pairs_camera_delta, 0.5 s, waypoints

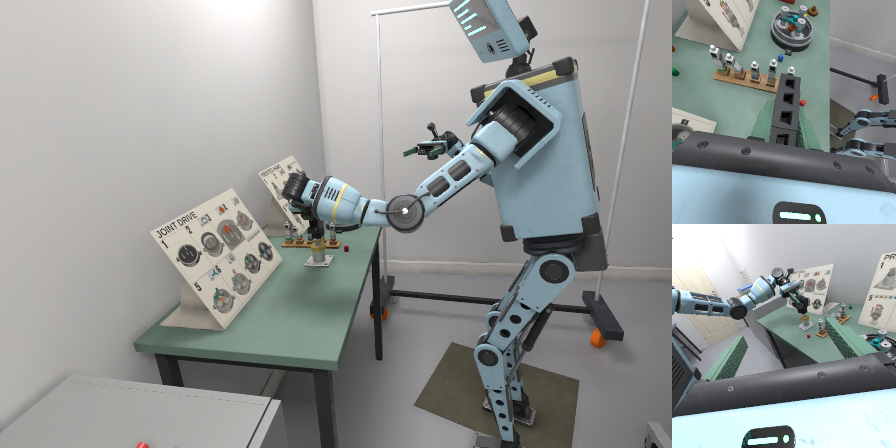R 322 -275 1504, -70 34 -62, -69 -12 71, 110. L -63 -26 1270, 22 35 91, 97 0 -24, 27. Base. Camera 1354, -7 -94 -33

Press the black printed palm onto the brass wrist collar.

R: position x=+1 y=+0 z=+0 | L: position x=-2 y=+25 z=+11 rotation rx=-0.1 ry=-0.3 rz=+0.2 grip=-27 | base forward=+0 left=+0 turn_left=+0.0
